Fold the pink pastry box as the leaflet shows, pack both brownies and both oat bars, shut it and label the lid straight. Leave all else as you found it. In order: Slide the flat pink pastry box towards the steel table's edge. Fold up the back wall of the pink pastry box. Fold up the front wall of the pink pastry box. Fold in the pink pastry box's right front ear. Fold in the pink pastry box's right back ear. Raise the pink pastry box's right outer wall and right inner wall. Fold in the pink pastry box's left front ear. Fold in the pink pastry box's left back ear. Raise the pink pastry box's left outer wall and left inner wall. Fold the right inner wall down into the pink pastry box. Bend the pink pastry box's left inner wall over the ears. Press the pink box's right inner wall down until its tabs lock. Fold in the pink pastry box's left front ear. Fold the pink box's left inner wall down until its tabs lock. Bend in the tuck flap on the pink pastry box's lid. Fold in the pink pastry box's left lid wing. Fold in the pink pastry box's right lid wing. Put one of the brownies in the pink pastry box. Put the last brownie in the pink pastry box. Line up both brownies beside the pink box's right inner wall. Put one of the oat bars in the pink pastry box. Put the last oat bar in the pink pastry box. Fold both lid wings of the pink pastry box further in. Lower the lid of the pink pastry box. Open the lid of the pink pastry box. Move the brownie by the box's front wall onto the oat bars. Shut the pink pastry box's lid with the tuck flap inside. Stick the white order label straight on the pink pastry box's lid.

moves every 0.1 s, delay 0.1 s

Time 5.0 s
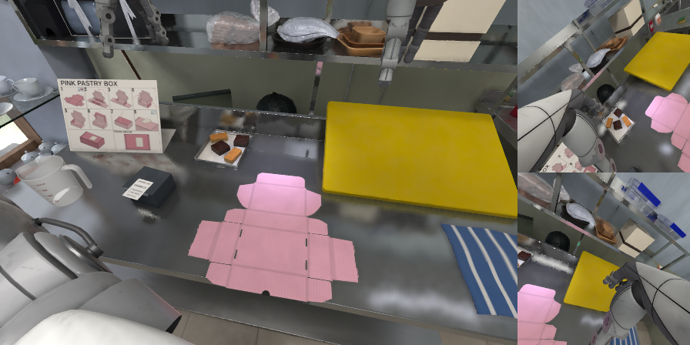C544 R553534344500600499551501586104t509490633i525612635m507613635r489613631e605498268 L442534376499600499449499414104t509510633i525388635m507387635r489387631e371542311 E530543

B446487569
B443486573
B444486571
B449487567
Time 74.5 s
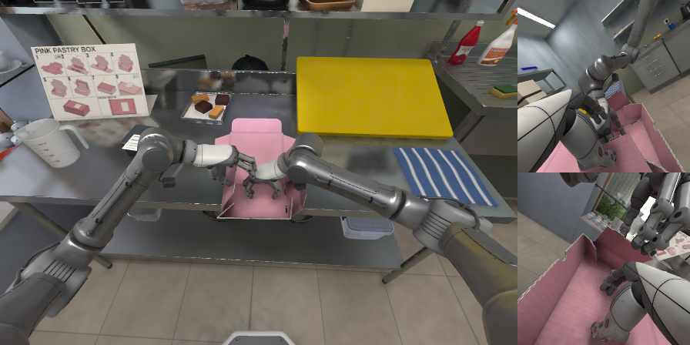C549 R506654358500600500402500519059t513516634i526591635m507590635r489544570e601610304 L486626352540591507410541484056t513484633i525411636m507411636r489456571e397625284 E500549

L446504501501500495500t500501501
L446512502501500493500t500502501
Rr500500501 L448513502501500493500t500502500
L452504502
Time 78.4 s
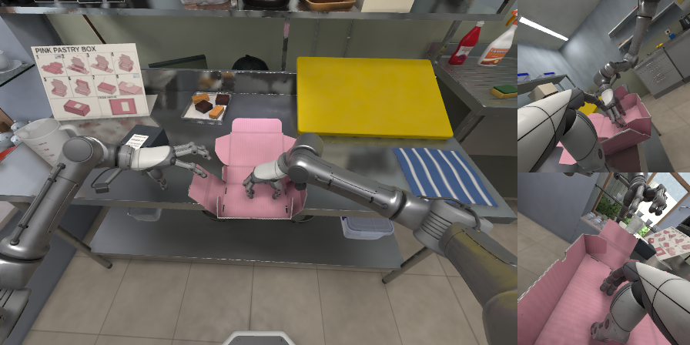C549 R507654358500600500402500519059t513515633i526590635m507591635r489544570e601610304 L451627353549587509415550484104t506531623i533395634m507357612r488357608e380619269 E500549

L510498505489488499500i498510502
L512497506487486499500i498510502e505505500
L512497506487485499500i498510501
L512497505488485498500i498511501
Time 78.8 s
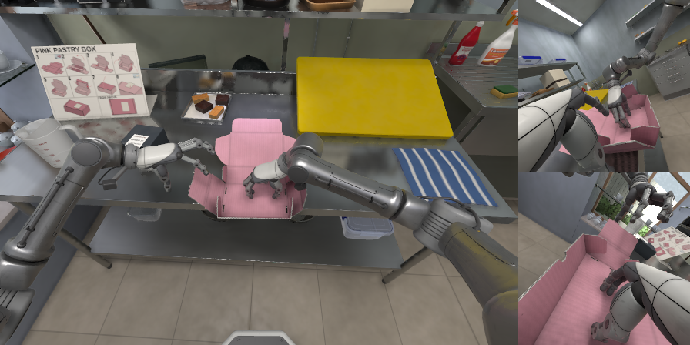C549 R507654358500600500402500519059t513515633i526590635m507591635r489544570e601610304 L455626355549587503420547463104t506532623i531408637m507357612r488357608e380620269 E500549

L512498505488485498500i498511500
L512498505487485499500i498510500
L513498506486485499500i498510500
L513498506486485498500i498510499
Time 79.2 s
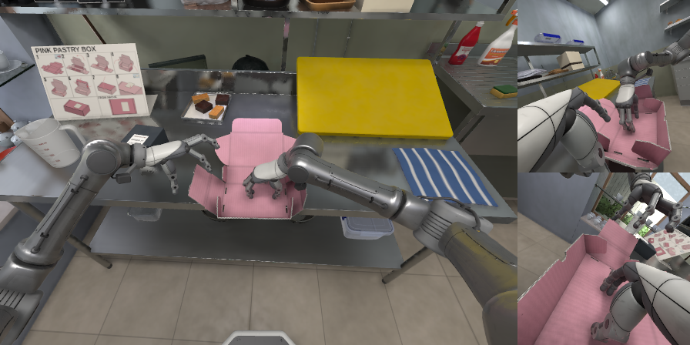C549 R507654358500600500402500519059t513515633i526590635m507591635r489544570e601610304 L461625357551586497433537435104t506532623i528423637m507357612r488357608e383622270 E500549

L513499506487485498500i498510499
L513500506487485499500i498510498
L513501506487486499500i498510498
L513502505488486499500i498510498
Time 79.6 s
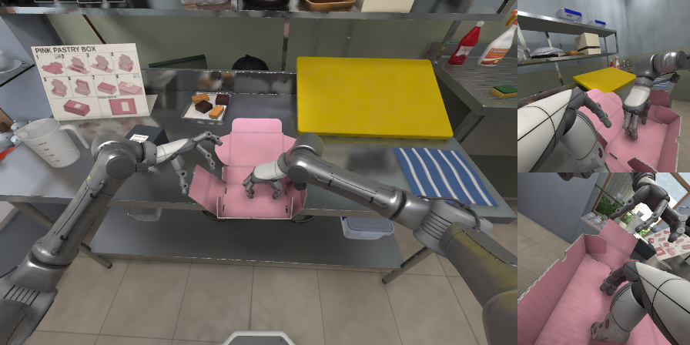C549 R507654358500600500402500519059t513515633i526590635m507591635r489544570e601610304 L466625359554584491450524417104t506532623i525436635m507357612r488357608e388625272 E500549

L512502505488486499500i499509498
L512503505488486499500i499507498
L512503506488487499500
L513505506488487499500
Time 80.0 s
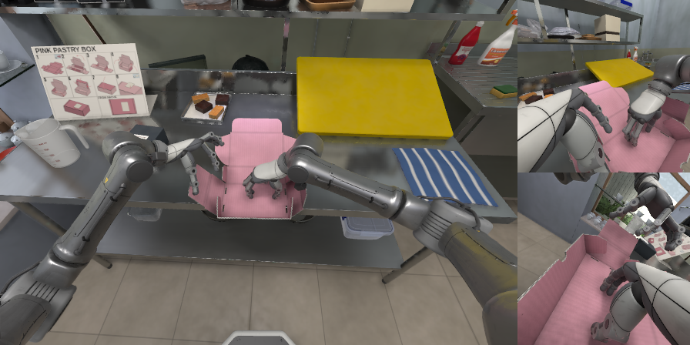C549 R507654358500600500402500519059t513515633i526590635m507591635r489544570e601610304 L470625361557581489465511407104t506532623i524446633m507357612r488357608e393627274 E500549

L514505506488486499500e523509509
L515506506487485499500
L515508506486485498500
L513511506488487499500
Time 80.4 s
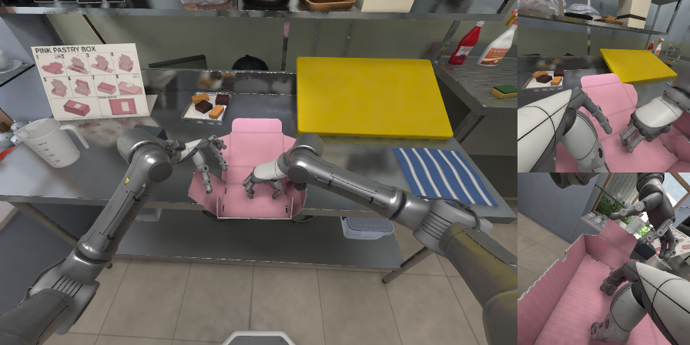C549 R506654358500600500402500519059t513515633i526591635m507591635r489544570e601610304 L477628363562577485488491401104t506532623i524447632m507357612r488357608e404631278 E500549

L509515504491490500500
L505520502495494500500
L502521500
L500513500
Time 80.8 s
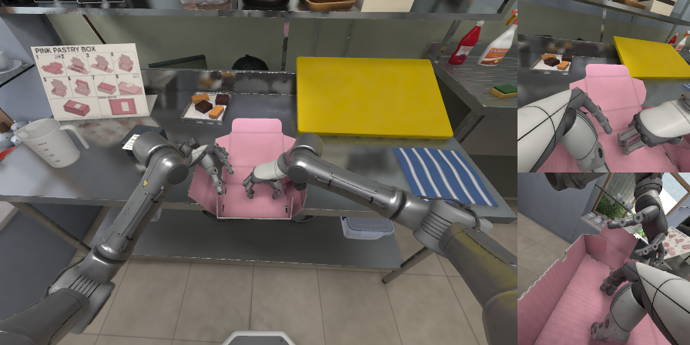C549 R506654358500600500402500519059t513515633i526591635m507591635r489544570e601610304 L479634364564575485497482402104t506532623i524447632m507357612r488357608e408633278 E500549

hold
hold
hold
L500510499
L500520496
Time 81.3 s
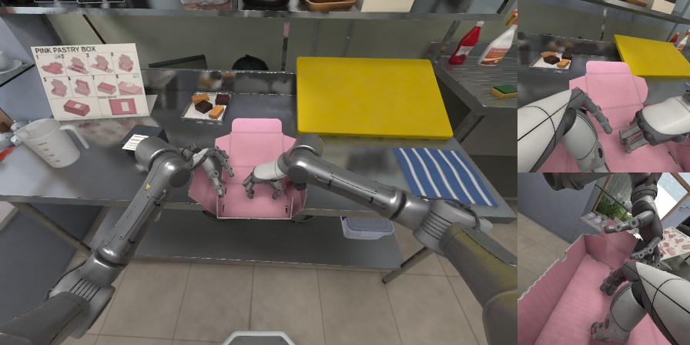C549 R506654358500600500402500519059t513515633i526591635m507591635r489544570e601610304 L479636364564575485497483402104t506532623i524447632m507357612r488357608e409634277 E500549

L501520491
L501513488
L501507487
L500505487
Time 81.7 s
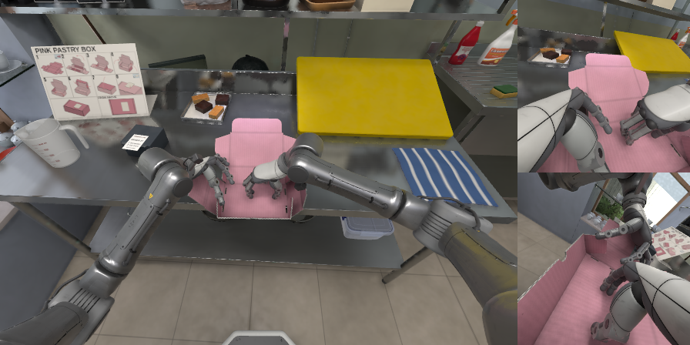C549 R507654358500600500402500519059t513515633i526591635m507591635r489544570e601610304 L479643361564575485497483402104t506532623i524447632m507357612r488357608e409637271 E500549

L501502486m499501501
L501501484
L502500482500500500500
L503501481502500500500m497504503r501502502
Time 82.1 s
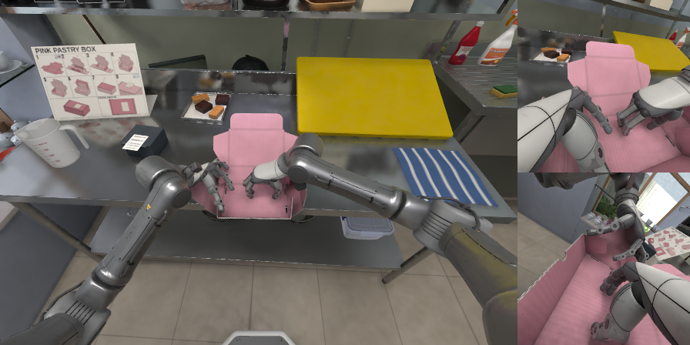C549 R506654358500600500402500519059t513515633i526591635m507591635r489544570e601610304 L479643355564576486497484401104t506532623i524447632m510354610r488355607e408639266 E500549

L503505480504500499500
L503508480505500499500
L502511481505500499500m496502501
L502513483505500500500m496501501r501504503
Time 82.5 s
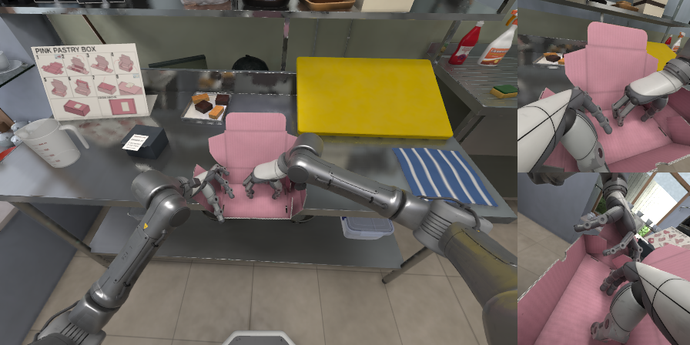C549 R507654358500600500402500519059t513515633i526591635m507591635r489544570e601610304 L480644348564577492498492400104t506532623i524447632m510355611r487354606e408641257 E500549

L503513486504501500500
L503513488503501499500r502505504
L502509493501500499500m496501501
hold
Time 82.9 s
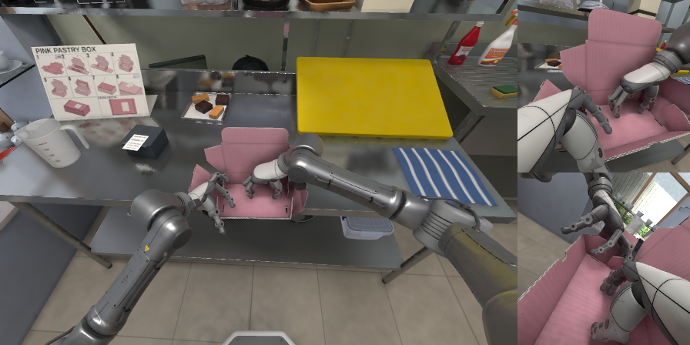C549 R507654359500600500402500519059t513515633i526591635m507591635r489544570e601610304 L481648342564577499497501400104t506532623i524447632m511352609r486354606e409644245 E500549

Lm495505504r503505503
hold
Lt500498502m495506504r503504503
Lt501489507
Lt502479510
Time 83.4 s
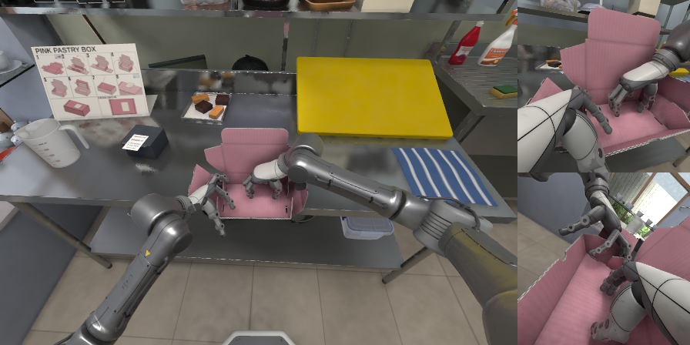C549 R506654358500600500402500519059t513515633i526591635m507591635r489544570e601610304 L481649342564577500498502400104t507528625i524447632m512352609r486354606e409644245 E500549

Lt502481506
Lt504473506r504504502
Lt505467505r504503502
Lt504471503
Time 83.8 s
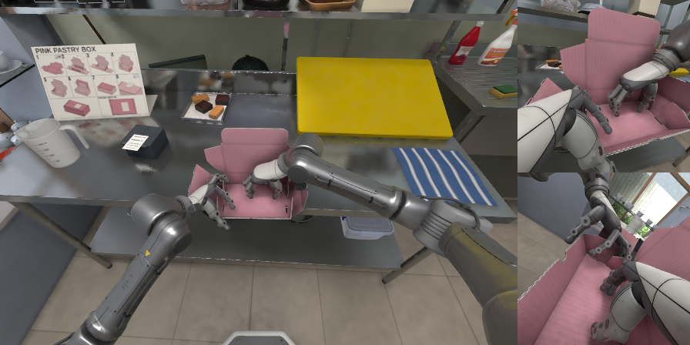C549 R506654359500600500402500519059t513515633i526591635m507591635r489544570e601610304 L481649342564577500498502400088t510504634i524447632m512352609r486354606e409644245 E500549

Lt505471501m495506504
L501504499t505471498
Lt505472496
Lt505473494
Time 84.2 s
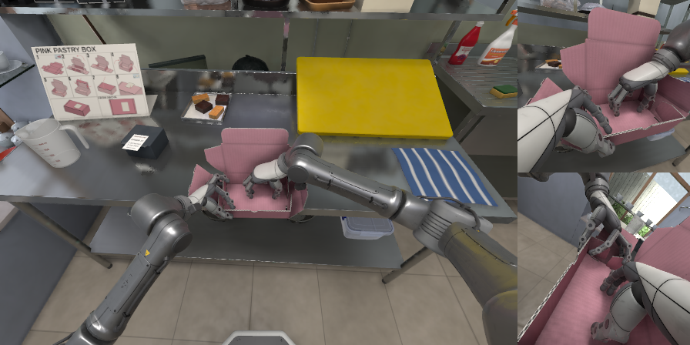C549 R507654359500600500402500519059t513515633i526591635m507591635r489544570e601610304 L481649342564577500498501400053t515469637i524447632m512352609r486354606e409644245 E500549

hold
Lt503485496
R503514498
R504504497 L501505501496501499500
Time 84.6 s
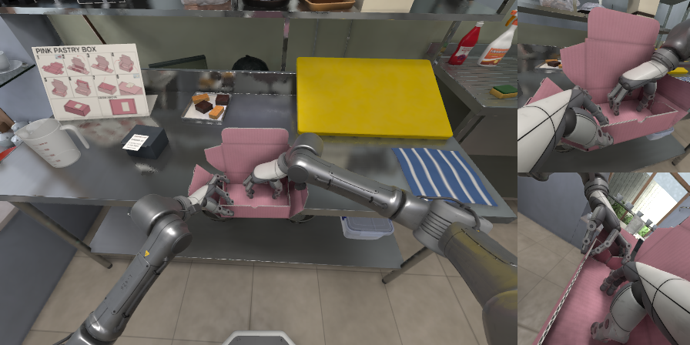C549 R507654359500600500402500519059t513515633i526591635m507591635r489544570e601610304 L481649342564577499497501400046t516461637i524445633m512352609r486354606e409644245 E500549

R504493495 L501507502495502499500
R505480491t500498500i500499500m500499500r500500501 L501507501495502500500
R506467488t500498500i500500499m501500500 L502507500t499507500i500502499
R507457488501500501500i500501500m500501500 Lt498513501i500504499
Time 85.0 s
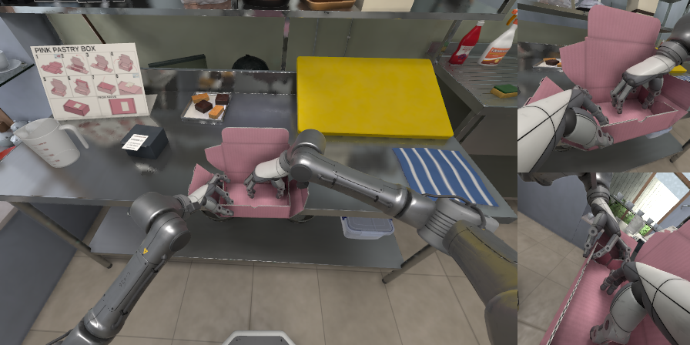C549 R508649356502600499402502520067t512510634i526592635m507593635r489544571e603608304 L480649342564577497496500400046t516461636i524445633m513352608r486354606e408643245 E500549

R506451491501500503500m500501500 Lt498513500i499505498
R508449493500500505500 Lt498511500i500501500
R510451493500500506500e516485500 Lt501494499i500498501
R520463492501500509500 Lt503484498
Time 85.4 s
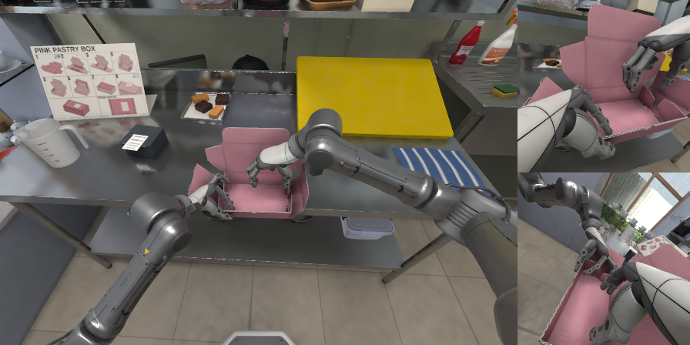C549 R511629352497600501402497520069t512508634i526594636m507594635r489544571e609601305 L481649342563577498496501400058t514475637i524449632m514353608r487354606e408643245 E500549

R531476490502499513500 Lt504478496
R542489489502499517500 Lt505474494
R547497488503499519500 Lt505473492
R549502488503499519500 L501505499t505474492i500501499
